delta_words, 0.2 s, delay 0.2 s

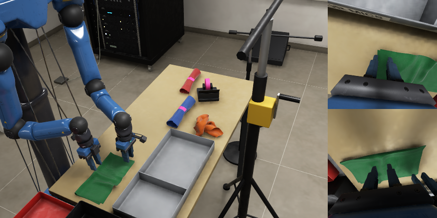R -371 1098 1056, 16 98 -8, 47 0 88, 28. L -233 1128 1127, 0 100 0, -45 0 -89, 26. Base. Camera 1165, -4 60 80, 100 6 0

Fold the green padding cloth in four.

R right 0 L down 1 near 2 cw 1 B500500500
